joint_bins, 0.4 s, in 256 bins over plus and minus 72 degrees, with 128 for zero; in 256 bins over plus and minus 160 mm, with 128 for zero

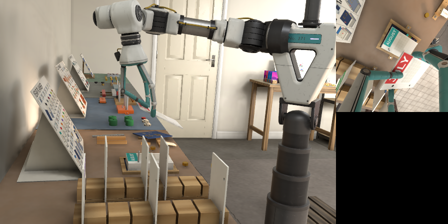R joints 105 61 -106 80 -75 91 62, 536 -351 1004, -12 12 -99, -70 69 17, 88, tips 0 23 184, 57 30 202, -57 30 202. Torso joints 369. Base. Camera 1400 329 1222, -82 -54 -19, -56 82 6

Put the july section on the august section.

105 120 126 91 148 135 96 107 128 128 128 128 128 128 128 128 128 128 128 128 128
